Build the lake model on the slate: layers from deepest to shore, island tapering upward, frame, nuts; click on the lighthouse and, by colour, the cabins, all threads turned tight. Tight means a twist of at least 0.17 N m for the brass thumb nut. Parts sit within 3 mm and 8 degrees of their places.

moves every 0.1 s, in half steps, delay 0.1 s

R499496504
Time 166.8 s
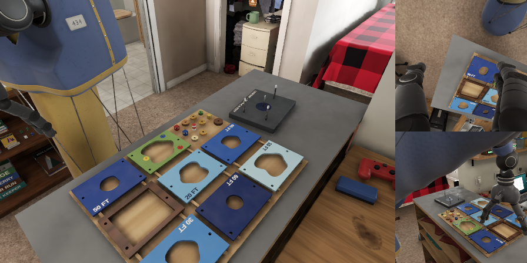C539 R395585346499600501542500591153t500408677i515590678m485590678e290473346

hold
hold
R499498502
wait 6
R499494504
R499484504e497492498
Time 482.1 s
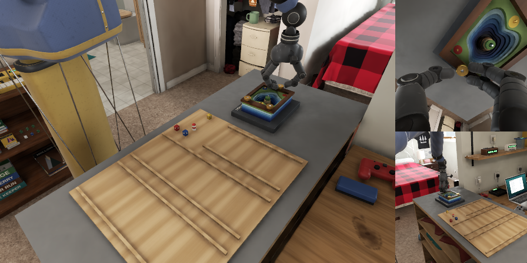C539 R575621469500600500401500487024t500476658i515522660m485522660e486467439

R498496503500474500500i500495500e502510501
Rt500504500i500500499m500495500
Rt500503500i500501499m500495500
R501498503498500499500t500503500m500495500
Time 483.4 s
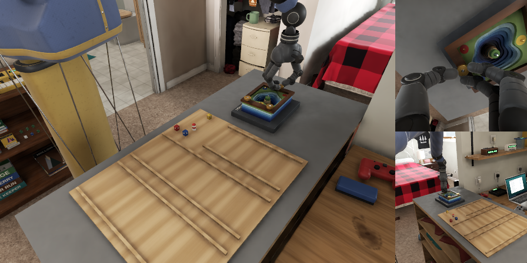C539 R575621469500600500403500475009t500483657i515521660m485508658e486467439

hold
Rt500504498m500498500
hold
Rt500505498
Ri500493498
R498498499500512500500t500509496i500490496m500495498e504522483
R498498499500530500500t500512493i500487494m500492496e505540460
R498500499502540501500e506554451
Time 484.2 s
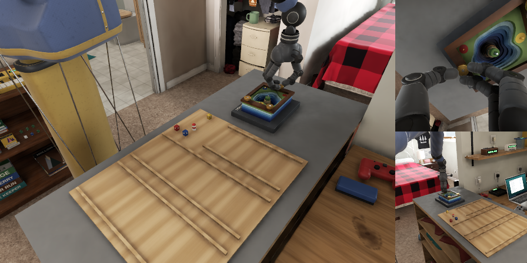C539 R575620469500600500402500481008t500484658i515521661m485506658e486468438

R497500498500540500500t500513491i500486492m500496498e504560450
R495498497500540500500t500514491i500484492m500495497e504560457
R495500497499542502500t500516490i500483491e504568462
R494500498499534502500
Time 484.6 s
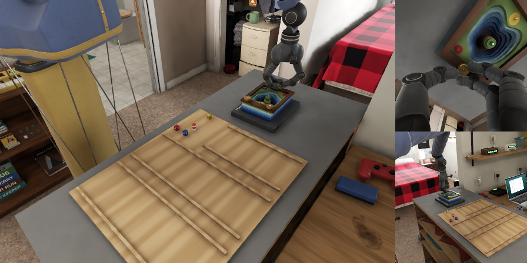C539 R576621469501600500401501511004t500484658i515521660m485499654e487478427

R492500497502524501500t500517490i500481491m500496499e503540485
R492500497502518501500e502532489
R492500497499516502500e502526497
R492500497499516502500e503522502
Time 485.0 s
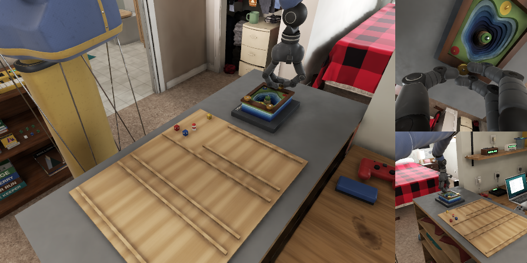C539 R576620469501600500404500528003t500484658i515521661m485498655e487485422

R491500499499514502500e502516501
R491500499502514501500e502512501
R489500498502516501500e503518502
R489500498499516502500
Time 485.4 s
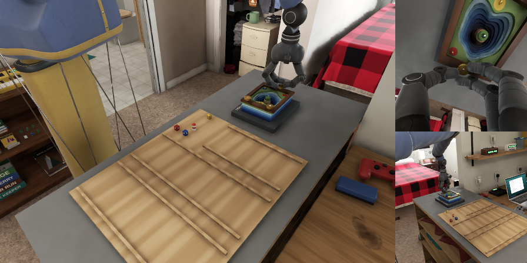C539 R576620469501600500408501539003t500484659i515521661m485498655e487487421

R489500498499514502500
R491500499502514501500
R497496501500500500500
hold
